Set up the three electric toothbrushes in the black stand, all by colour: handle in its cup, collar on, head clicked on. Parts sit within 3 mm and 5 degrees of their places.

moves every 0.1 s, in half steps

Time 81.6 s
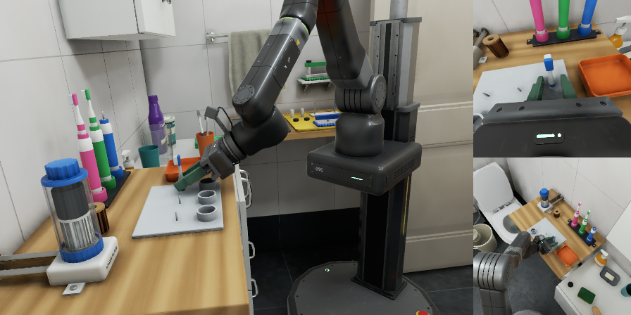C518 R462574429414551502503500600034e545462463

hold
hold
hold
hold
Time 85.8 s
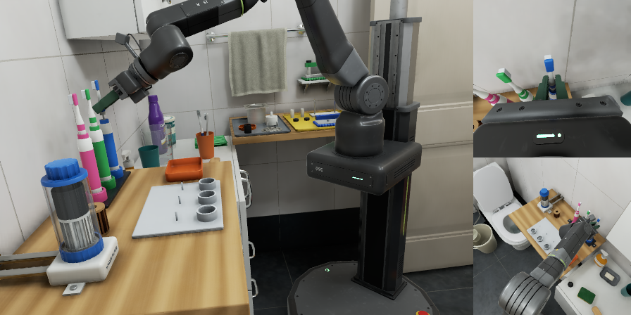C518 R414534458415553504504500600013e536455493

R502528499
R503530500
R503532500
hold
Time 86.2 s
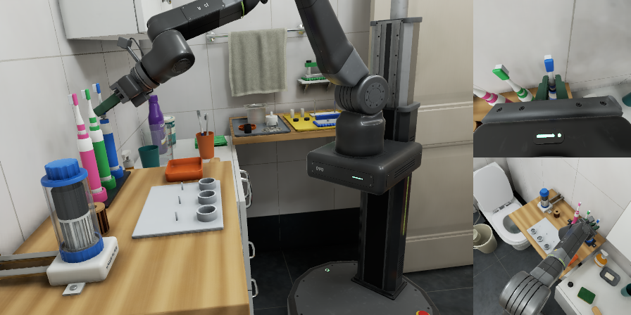C518 R414536458414551503504500600013e535456493

hold
R501534502
R501538502
R500532500
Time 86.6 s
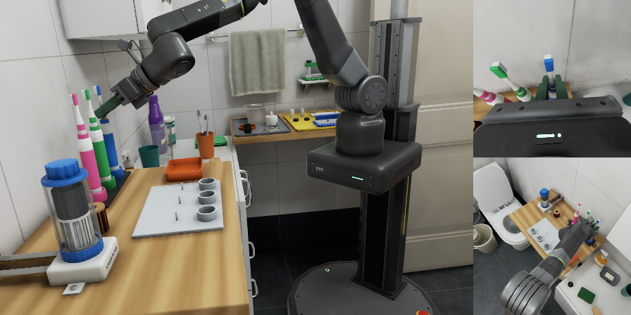C518 R414537458414551504504500600013e535456492

hold
R500532500
hold
hold
R501516502
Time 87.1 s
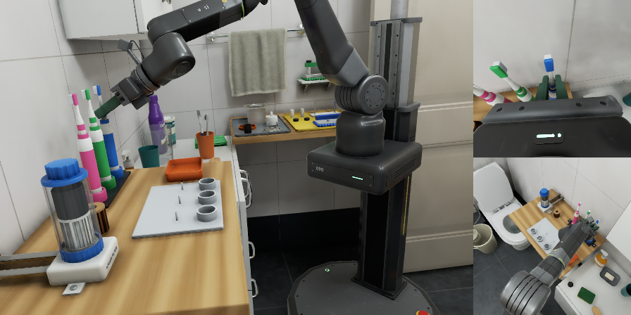C518 R414537458414551504504500600013e535456492

R501504502501500494521
R500500500
hold
hold
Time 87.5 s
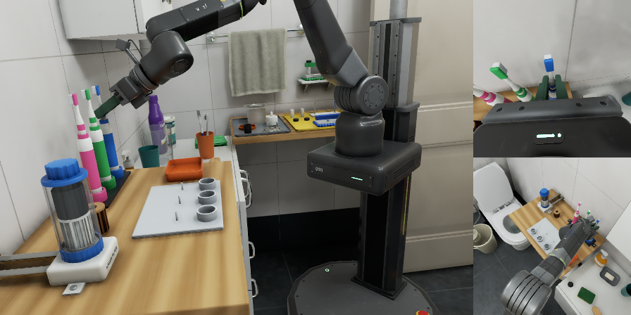C518 R414537458415553504504500600013e535456493

R504500502
hold
R506496501
R517488500
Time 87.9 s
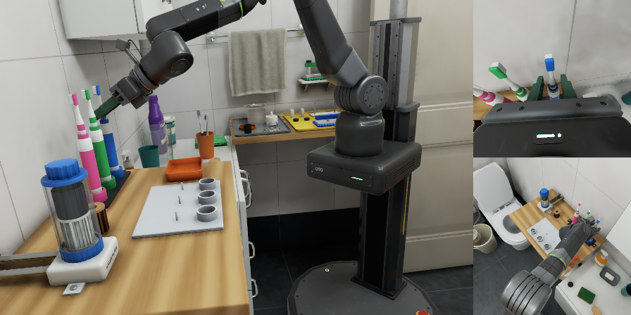C518 R414537458415553504504500600034e535456493

R533478498
R560462498
R579450497500500500540
R576452497500500500540
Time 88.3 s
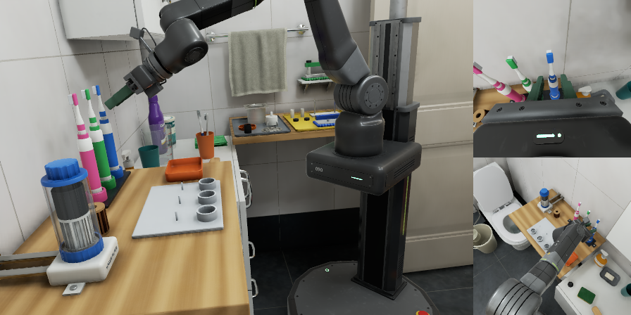C518 R425530458415553504504500600034e546449495

R559464497500502500540
R536478499499502498538
R519488499
R508496501
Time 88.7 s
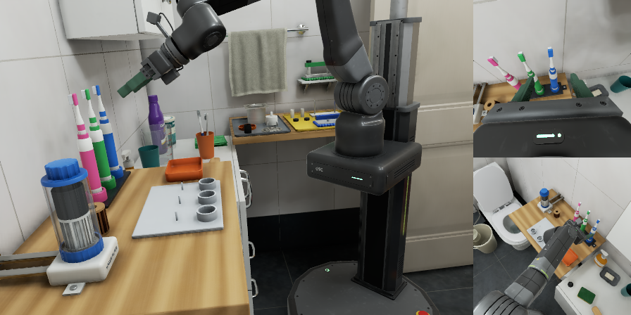C518 R434525457415553504505500600074e554446497

hold
R503498500
hold
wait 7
R502498503
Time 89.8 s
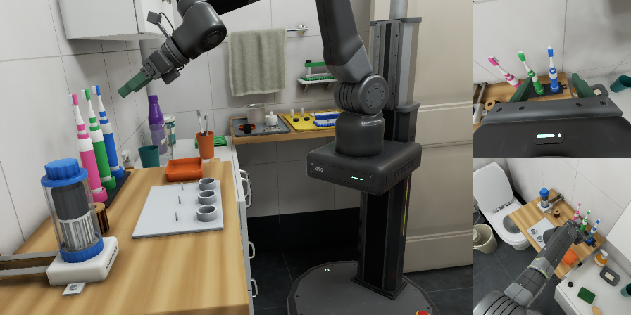C518 R434525457416553504505500600080e554446497

hold
hold
hold
hold
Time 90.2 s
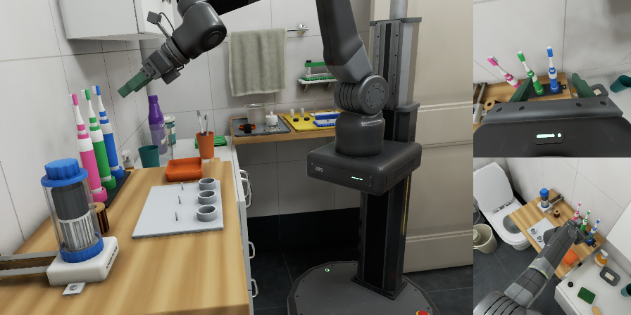C518 R434525457416553504505500600080e554446497

hold
hold
hold
hold
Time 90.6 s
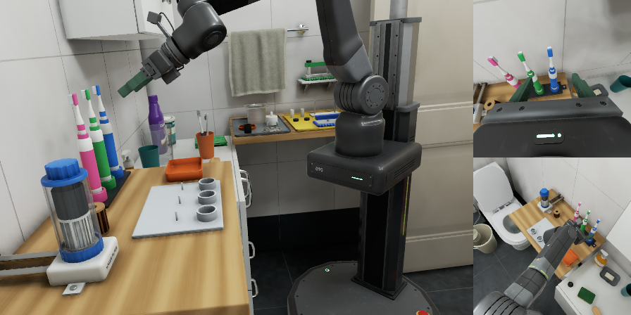C518 R434525457416553504505500600080e554446497

done
